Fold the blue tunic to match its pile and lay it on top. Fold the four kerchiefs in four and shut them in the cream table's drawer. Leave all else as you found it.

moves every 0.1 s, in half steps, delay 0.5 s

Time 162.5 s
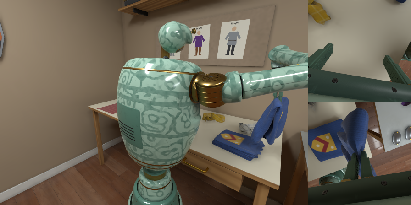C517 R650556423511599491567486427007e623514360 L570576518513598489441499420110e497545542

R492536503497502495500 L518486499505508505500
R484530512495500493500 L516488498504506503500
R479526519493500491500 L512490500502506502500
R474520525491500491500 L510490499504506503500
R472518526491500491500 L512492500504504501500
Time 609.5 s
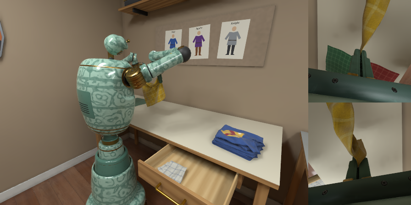C517 R511552553525593528562462569002e541498480 L467552593525593527439537430002e398524620

hold
hold
hold
hold
hold
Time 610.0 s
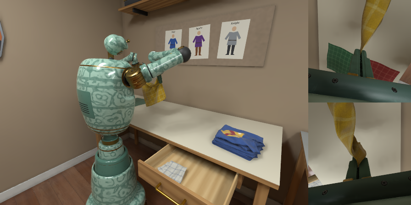C517 R511552553525593528561462569002e541498480 L466552593525593528438537430002e398523620

hold
hold
B499501500
B495503500
B489507500
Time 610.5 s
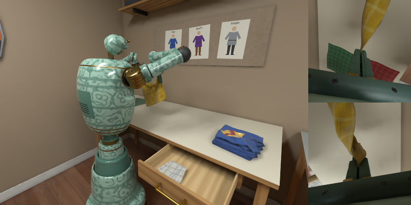C517 R511552553525593528562462569002e541498480 L466552593525593527438537430002e398523620

B483512500
B477516500
B472520499
B467523499
B463526499
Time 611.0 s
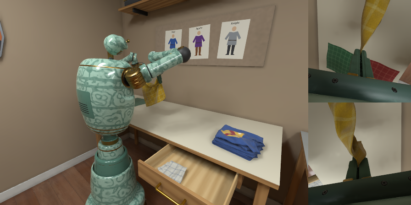C517 R509552553524593528562463569002e538498479 L464552592525593527438537430002e396523619

B459529500
B457530500
B456531499
B454533499
B454532499
